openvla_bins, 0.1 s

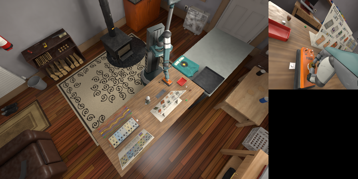R 457 -145 1685, 8 42 90, 11 90 -43, 8, tips 16 31 106, 18 65 109, 6 44 69. Base. Camera 1551, -7 -42 -90

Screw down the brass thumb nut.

128 128 128 128 128 128 33 128 127 128 128 130 128 128 128 128 128 128 128
